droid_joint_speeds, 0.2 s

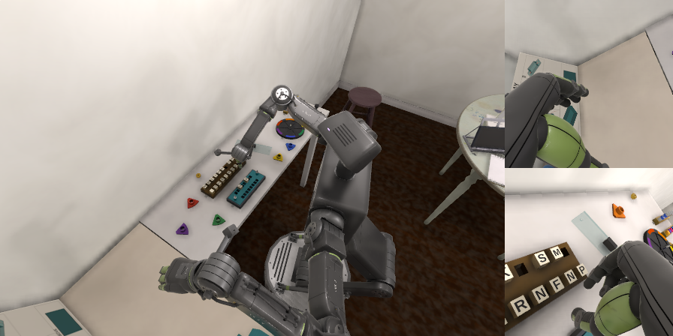R joints 111 19 -123 101 -93 95 -30, 473 -162 80, 0 -3 -100, 27 -96 3, 15, tips 15 25 124, 15 68 126, 6 43 74, -10 40 66, -21 39 59. L joints 29 110 7 94 109 -87 6, 349 491 380, 0 0 -100, -100 0 0, 96, tips 15 12 123, 21 -106 124, 4 -106 125, -13 -107 122, -28 -104 102. Torso joints 344. Base. Camera 131 643 1087, 21 -60 -77, -94 -33 0

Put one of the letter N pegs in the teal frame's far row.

[0.15, 0.55, -0.14, 0.71, -1.08, -0.66, -1.19, 0.84, 0.000, 0.000, 0.000, 0.000, 0.000, 0.000, 0.000, 0.000, 0.000, 0.000, 0.000, 0.000, 0.000, 0.000, 0.000, 0.02, -0.01, -0.02, 0.01, -0.01, 0.00, 0.00, 0.00, 0.000, 0.000, 0.000, 0.000, 0.000, 0.000, 0.000, 0.000, 0.000, 0.000, 0.000, 0.000, 0.000, 0.000, 0.000, 0.003, 0.000, 0.000, 0.00]
